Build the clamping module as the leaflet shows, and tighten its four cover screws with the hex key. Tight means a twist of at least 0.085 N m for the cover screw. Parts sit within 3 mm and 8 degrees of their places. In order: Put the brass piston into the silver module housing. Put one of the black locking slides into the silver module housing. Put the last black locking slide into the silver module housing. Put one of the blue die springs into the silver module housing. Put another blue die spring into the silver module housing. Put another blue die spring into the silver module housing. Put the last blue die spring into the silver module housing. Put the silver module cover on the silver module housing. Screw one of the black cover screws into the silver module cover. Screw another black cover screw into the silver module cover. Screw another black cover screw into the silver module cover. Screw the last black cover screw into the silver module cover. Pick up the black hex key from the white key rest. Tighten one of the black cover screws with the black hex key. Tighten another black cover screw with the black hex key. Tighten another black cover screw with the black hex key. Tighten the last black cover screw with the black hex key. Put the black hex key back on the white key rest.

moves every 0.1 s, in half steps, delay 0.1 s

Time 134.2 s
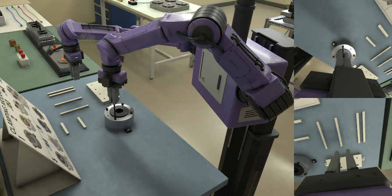C532 R418642515501600501445500583022e489604555 L469637458501600501409500542004e538552422

Le492506488
hold
L500502500500502500500
hold
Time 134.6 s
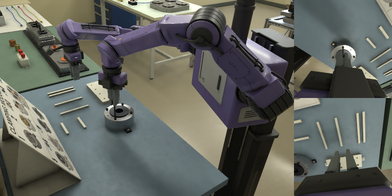C532 R418642515500600501445500583022e489604555 L469638458500600501409500541004e537552421

hold
hold
L500502502500550500500
L500502502500598500500
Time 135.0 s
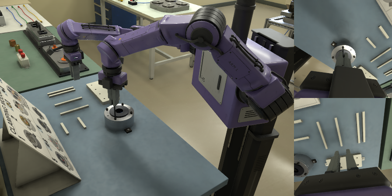C532 R418642515500600501445500583022e489604555 L469638458500600501409500542004e537553421

L500502502500640500500e475522449
L500502502502652498500
L500502500502654498500
L500502500502656498500e473538447
